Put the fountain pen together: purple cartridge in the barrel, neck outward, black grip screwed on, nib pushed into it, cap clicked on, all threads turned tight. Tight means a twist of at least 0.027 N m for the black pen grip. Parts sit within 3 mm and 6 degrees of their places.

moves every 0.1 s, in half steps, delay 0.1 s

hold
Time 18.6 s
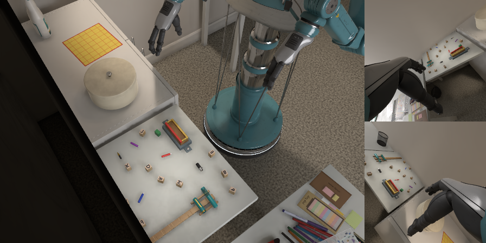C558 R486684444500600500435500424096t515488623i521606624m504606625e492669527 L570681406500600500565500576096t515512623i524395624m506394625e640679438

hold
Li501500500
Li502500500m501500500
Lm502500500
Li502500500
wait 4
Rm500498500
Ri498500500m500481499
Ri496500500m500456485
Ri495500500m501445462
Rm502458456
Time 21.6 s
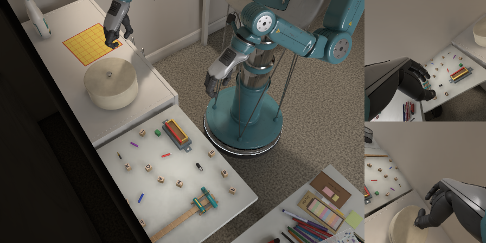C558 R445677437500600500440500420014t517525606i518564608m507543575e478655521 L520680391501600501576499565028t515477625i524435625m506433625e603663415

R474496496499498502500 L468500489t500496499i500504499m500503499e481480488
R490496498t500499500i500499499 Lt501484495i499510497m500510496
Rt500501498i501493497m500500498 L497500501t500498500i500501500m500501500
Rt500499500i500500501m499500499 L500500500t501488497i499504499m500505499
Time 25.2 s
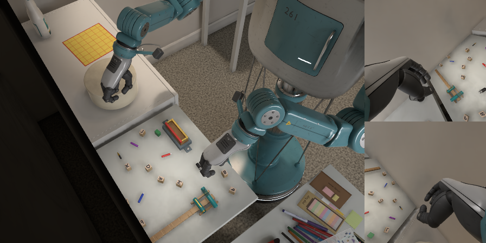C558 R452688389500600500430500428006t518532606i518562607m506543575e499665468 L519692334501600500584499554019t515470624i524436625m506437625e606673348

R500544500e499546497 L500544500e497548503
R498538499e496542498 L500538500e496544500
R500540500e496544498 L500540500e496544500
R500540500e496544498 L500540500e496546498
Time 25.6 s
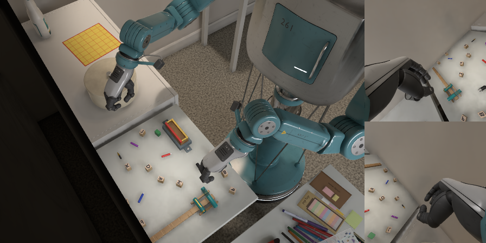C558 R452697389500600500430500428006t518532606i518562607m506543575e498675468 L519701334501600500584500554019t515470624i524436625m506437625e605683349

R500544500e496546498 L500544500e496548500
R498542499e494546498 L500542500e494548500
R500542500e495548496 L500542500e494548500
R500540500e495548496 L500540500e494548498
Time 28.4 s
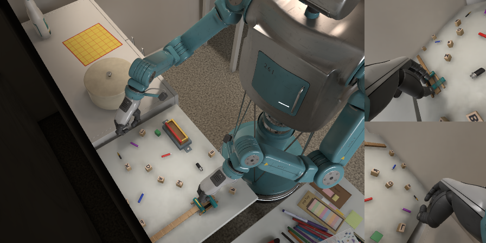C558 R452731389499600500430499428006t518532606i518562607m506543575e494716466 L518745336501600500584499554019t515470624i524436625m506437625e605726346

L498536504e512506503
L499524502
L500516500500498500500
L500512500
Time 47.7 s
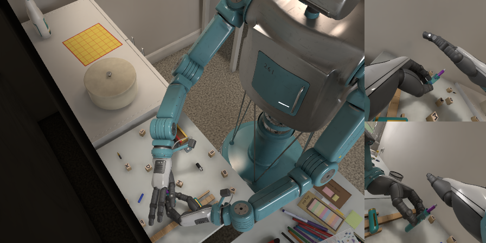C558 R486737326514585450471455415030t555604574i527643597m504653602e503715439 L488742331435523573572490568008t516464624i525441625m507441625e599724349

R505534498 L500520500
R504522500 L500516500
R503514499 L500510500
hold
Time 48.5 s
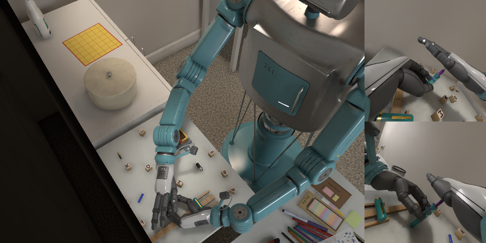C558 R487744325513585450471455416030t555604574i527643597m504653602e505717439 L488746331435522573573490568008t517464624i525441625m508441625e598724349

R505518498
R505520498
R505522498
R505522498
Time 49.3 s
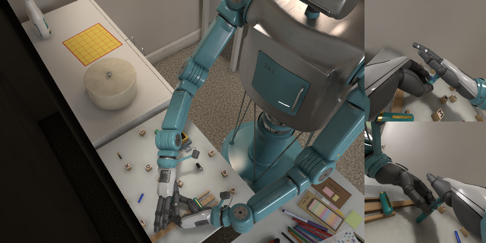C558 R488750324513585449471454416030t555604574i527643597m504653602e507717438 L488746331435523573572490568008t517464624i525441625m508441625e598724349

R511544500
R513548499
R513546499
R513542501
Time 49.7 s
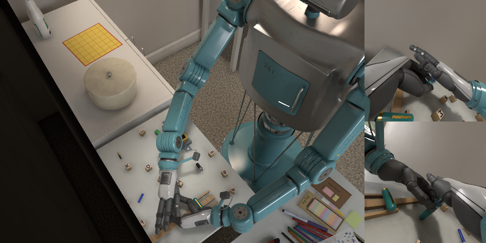C558 R489753324513585450471455416030t555604574i527643597m504653602e508717437 L488746331435523573573490568008t517464624i525441625m508441625e598724349

R510536502
hold
hold
R509530504
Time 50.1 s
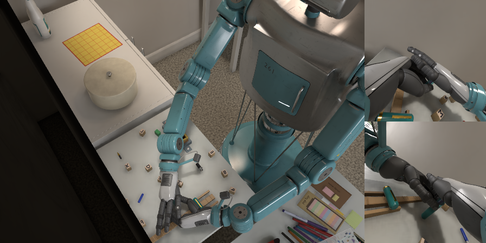C558 R489754324512586450471455416030t555604574i527643597m504653602e508717437 L488746331435523572572490568008t517464624i525441625m508441625e598724349

R509524504
R505514504
R502500505
R496482505
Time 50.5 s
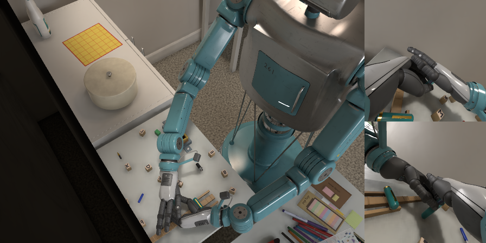C558 R489754324513586451471456415030t555604574i527643597m504653602e508717437 L488746331435522573573490568008t517464624i525441625m508441625e598724349

R491462505
R485440505 L502504501
R483430506 L502502501
R485422505 L500494500
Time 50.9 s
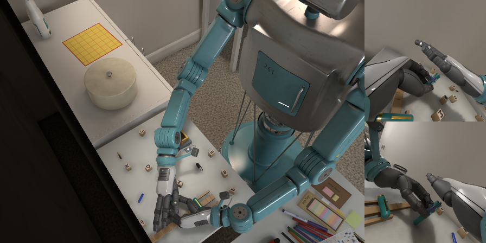C558 R487743325513586450471455416030t555604574i527643597m504653602e505716439 L488746331435523573573490568008t517464624i525441625m508441625e598724349

R488416504 L499486502501500498500
R492414503 L499476502
R495412502 L500474500
R495416502e474470494 L500474500503500499500
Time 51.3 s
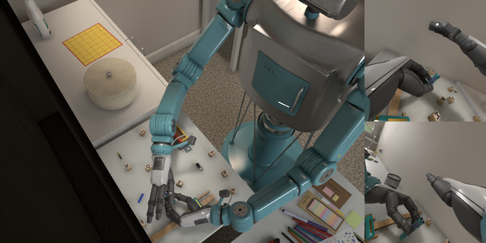C558 R485725326513585450471455416030t555604574i527643597m504653602e501712439 L488742331435523573572489568008t517464624i525441625m508441625e599724348

R493422501 L499476502e510496485
R496442500 L497480501e510494480
R498462499 L499488497e509494484
R500484500 L500494500500500500500
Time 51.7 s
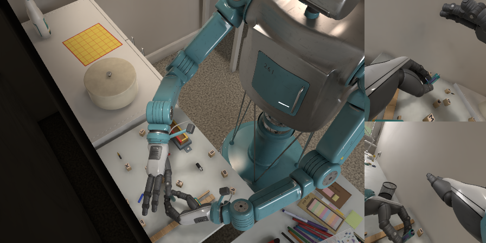C558 R484712326513586450471455416030t555604574i527643597m504653602e497707437 L487737331435522573572488568008t517464624i525441625m508441625e601723345

L500498500
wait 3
R500500500
Rt504498501i499499502m500499502
Rt519481511i496491510m499482514
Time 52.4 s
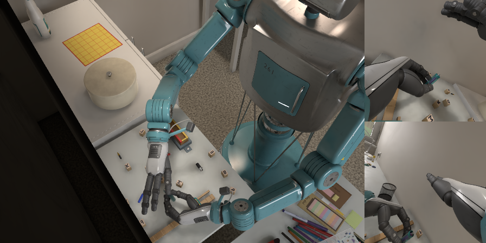C558 R484711326513585450471455416030t555604574i527643597m504654602e497707437 L487737331435523573572488568008t517464624i525441625m508441625e601723345

Rt522453530i492477520m499429522
Rt500425544i490473521m501398490
Rt457409541i492471517m503415460
Rt441427523m502459455
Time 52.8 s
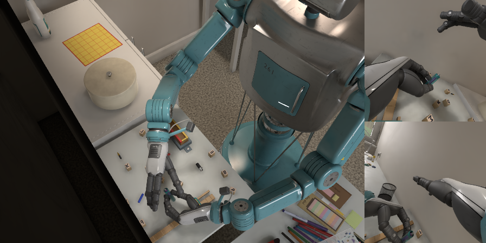C558 R484711326513585450471455416029t573548611i518620617m505564613e497707437 L487737331435523573572488568008t517464624i525441625m508441625e601723345

Rt458459506m501491477
Rt482480497i500497501m501498493
Rt490491497m500500495
R503504503502502501500t493504500i500495502 L506494496498502499500
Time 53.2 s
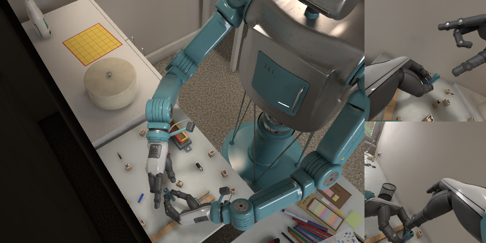C558 R484711326513585450471455416068t522491624i515604624m506543578e497707437 L487737331435523573572488568008t517464624i525441625m508441625e601723345

R508510512504506500500t495511501i500491501e497504512 L515484491496504500500
R516520524509512499500t499513501i500488501e493508523 L530466484491508501500
R524530538516520498500t500511497i500489497e498518525 L547446474487514501500
R531540547520526497500t500510491i500490491e512530524 L561430466484520502500
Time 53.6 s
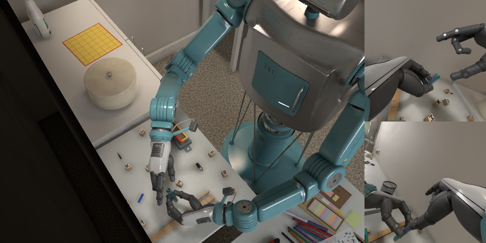C558 R486714330511588453465459416052t516501625i515592626m506544575e496709441 L492732329438526574575491565008t517464624i525441625m508441625e606722340

R533544552521530496500t500511484i500489484 L567422462481522503500
R534544555521530496500t500509485i501490485 L566420464481522503500
R533544552522530498500t500510490i501490491 L566422466481522503500
R529540546520526497500t501512496i501490497 L560430468484520502500
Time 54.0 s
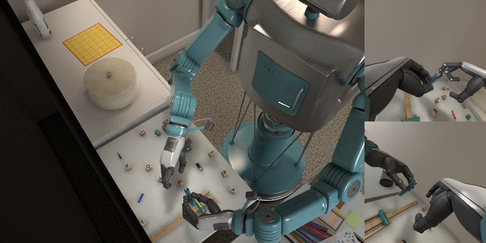C558 R493723341504594465447473420031t516515609i516577609m506544575e501716445 L506717321449535579584501554008t517464624i525441625m508441625e613716330

R527534539518522499500t501510498i501493499 L551438471486516503500
R523528535516518498500t502509499i501494499 L542448476488514502500
R518524529513516499500t500501500i500499500 L536456480488512502500
R515524526512516498500t499496499i500497499m500500499 L534462481491512501500
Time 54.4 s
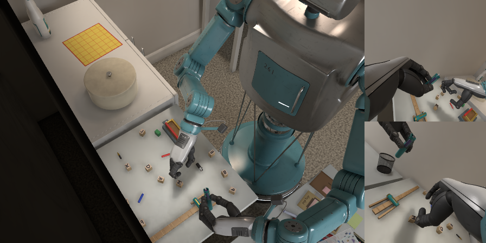C558 R498730350501597476434483427014t517527606i517568607m506544575e505720445 L517705316458543580590507544008t517464624i525441625m508441625e617710324

R515522526512514498500t499496500i500498500 L533462483491512501500
R517522526512514498500t500502500i500497500 L534460481491510501500
R517522526512514498500m500500501 L533460483491510501500
R515520526511514500500t501504500m500500501 L533460483490510503500
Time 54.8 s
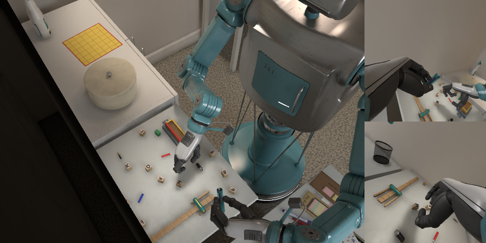C558 R501735356500599484426489433015t516525607i517566608m506544574e508722445 L524697312463548580593511536008t517464624i525441625m508441625e618704320

R515522526511514500500t501502499i501497499m501500500 L533462483490510503500
R517524526512514498500t501505498i501493498m500500497e510506497 L533462483491510501500
R515522526512514498500t500499500i500499500m500501500 L533462483491510501500
R514520525512514498500t500500501i499502501m500500501 L533462483491510501500
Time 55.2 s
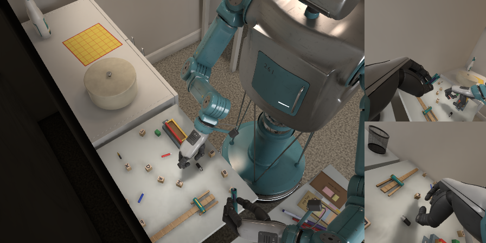C558 R505740362500600492420495441008t518529605i518562606m506543573e510724446 L531689308469553579595514528008t517464624i525441625m508441625e619699316

R516520524512514498500m500500502 L531462482491510501500
R513518520509512499500 L525468486493510501500
R509512515506508500500i500501500 L518478492496506500500
R505506509504504500500 L510488496498504499500
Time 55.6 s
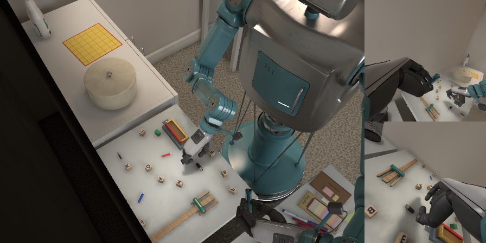C558 R508744366500600498415499448011t517529607i517565608m506543574e513725445 L537682305474557578596516521008t517464624i525441625m508441625e619694314

L505496498498502499500
R500502500
hold
hold
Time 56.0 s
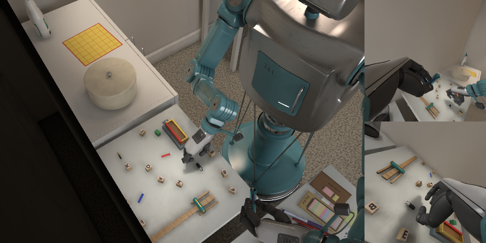C558 R508744367500600500414500449011t517529607i518566608m506543574e513725445 L538681305475558577597516520008t517464624i525441625m508441625e619693313

R502512496
R504526495
R506542491
R506550490
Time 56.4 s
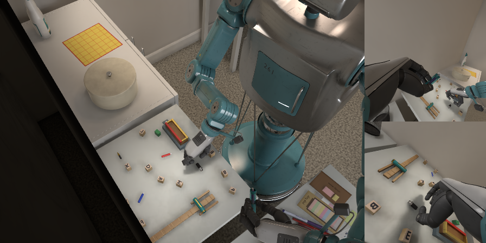C558 R509749366500600500414500449011t517529607i518566608m506543574e515727446 L538681305475558577597516520008t517464624i525441625m508441625e619693313

R506546491
R504534495
R503524499
R500514500
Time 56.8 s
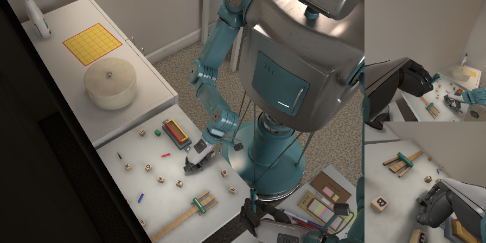C558 R510757365500600500414500449011t517529607i518566608m506543574e517728447 L538681305475558577597516520008t517464624i525441625m508441625e619693313

hold
R500504500
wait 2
Rt500505500i500496501
hold
Ri500496501
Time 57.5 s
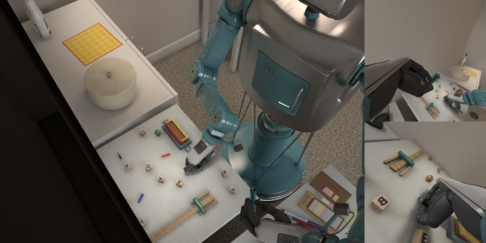C558 R510757365500600500414500449008t517531606i518564607m506543574e517728447 L538681305475558577597516520008t517464624i525441625m508441625e619693313

Ri500495500
Rt500501500
Rt500501500i500495500
Rt500502500i500496500
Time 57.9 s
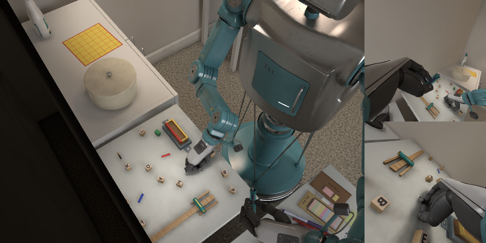C558 R510757365500600499414500449003t517534606i518559607m506543574e517728447 L538681305475558577597516520008t517464624i525441625m508441625e619693313

Rt501500500i500500501
Rt500501499i500499499m500500499
Rt501503498i501497498m500500497
Rt500504497i501495497
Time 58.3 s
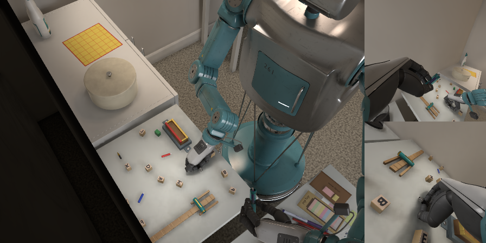C558 R510757365500600499414500449002t518534606i518558607m506544574e517728447 L538681305475558577597516520008t517464624i525441625m508441625e619693313

Ri501496498m500500497
R499500502t500505498i500495499m500500497
R499498502m500500497
R500492500m500500497
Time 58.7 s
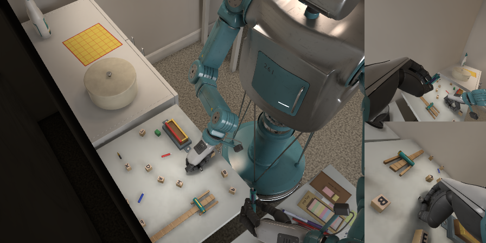C558 R510757365500600500414500449000t517535605i519557607m506544570e517728448 L538681305475558577597516520008t517464624i525441625m508441625e619693313

R500484500i501495498m500500497
R500470500e489490491
R500460500500498500500t501506498m500500497
R497448497499492502500 L495500507503496497500
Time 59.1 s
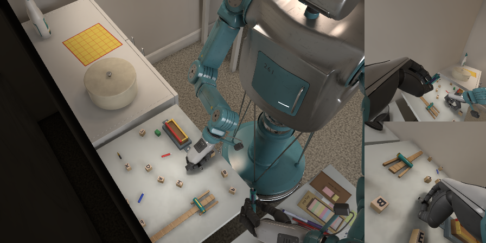C558 R510753365500600500414500449000t517535606i519556607m506544566e515727446 L538681305475558577597516520008t517464624i525441625m508441625e619693313

R491438494498482504500 L491502518510492491500
R484428491497470507500t501505498m500501498 L483502532516488483500
R479422487494458509500e447466502 L478502545522484477500
R476418486492450510500e434456508 L473502552526482472500
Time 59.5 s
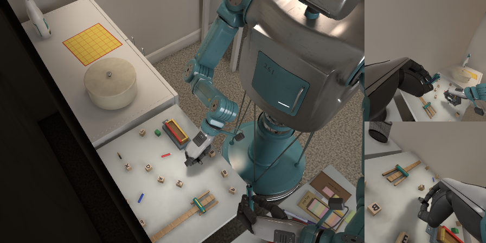C558 R507739364497600498424496436000t518535606i519557608m506544564e508722445 L536681309474554580596506527008t517464624i525441625m508441625e620695314

R476418486494448510500e435454511 L472502553527480470500
R474418485494448510500 L471502555527478470500
R474418485493448508500 L473502556529478471500
R476420486493448508500 L473504556529480471500
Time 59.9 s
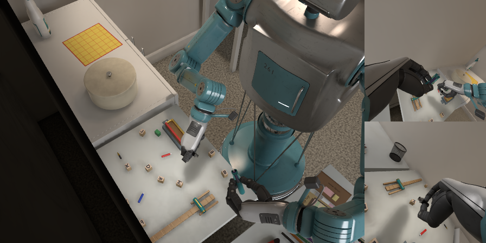C558 R502722360491599491453488412000t518535606i519557608m506545563e496712447 L530681321473543586589479539008t517464624i525441625m508441625e620696315

R475422488494448510500 L470502557530478469500
R475426488494450510500 L469502561531476467500
R475430488493454508500 L467502564533476466500
R477432488493456506500 L467504566534476464500
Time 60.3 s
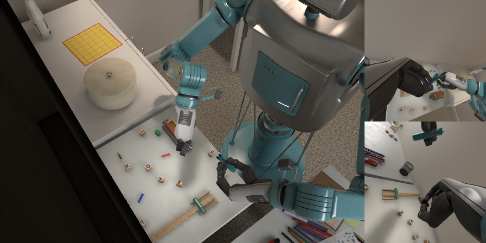C558 R497706357489598482489481402000t518535606i519557608m506545563e488703447 L524681334467531589574451545008t517464624i525441625m508441625e616696315

R477432488495456507500 L469504567534474464500
R477432488494456509500 L469502567534474464500
R477432488493456508500 L469502567534474464500
R479434489493456508500 L469502567534476464500
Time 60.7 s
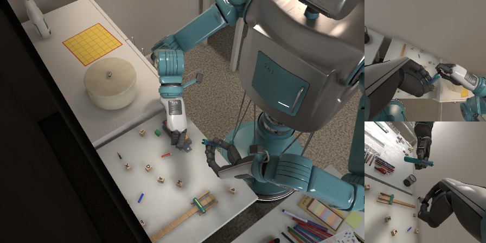C558 R492692355491596475521478405000t518535606i519557608m506545563e484693445 L517681348457519588550424541008t517464624i525441625m508441625e608696317

R479434489493458508500 L469502567534476464500
R486446492495462507500 L472502560531478467500
R496462498496470505500 L479502547523482475500
R510484506498480506500 L485502531515488484500
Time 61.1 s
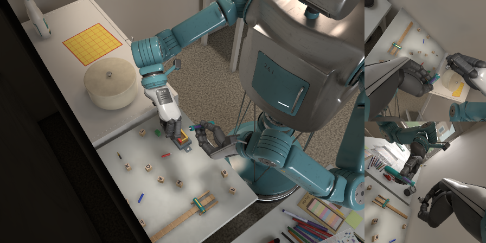C558 R488679352495595469549475416000t518535606i519557608m506545563e483684440 L510681361447512584523407528008t517464624i525441625m508441625e599695321

R523504513 L492500514507494492500
R526514515
R521514511500500500500
R513508505
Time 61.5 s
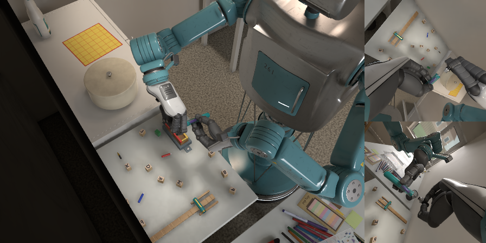C558 R492679355494594467554476420000t518535606i519557608m506545563e483686442 L508682364444511582517404524008t517464624i525441625m508441625e597695321

hold
R500500500501500498500 L500500500
hold
hold
